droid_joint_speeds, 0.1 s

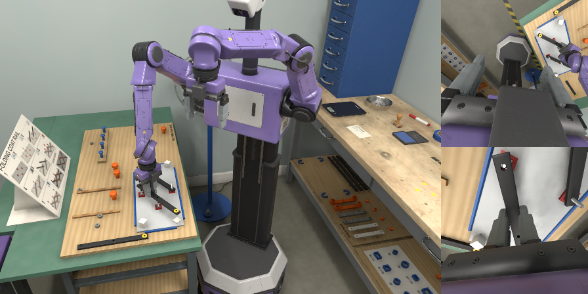R joints 132 10 8 113 140 26 126, 444 -226 82, 0 1 -100, -97 24 0, 19. L joints 152 -2 32 57 29 -122 70, 519 76 529, 0 0 -100, 0 -100 0, 94. Torso joints 822. Base. Camera 1272 517 1001, -74 -39 -54, -47 88 2

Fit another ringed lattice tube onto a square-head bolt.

[0.01, -0.01, 0.00, 0.01, 0.00, -0.01, 0.01, 1.00, 0.02, 0.02, 0.00, 0.03, -0.01, 0.02, -0.01, 0.00, 0.000, 0.000, 0.000, 0.00]
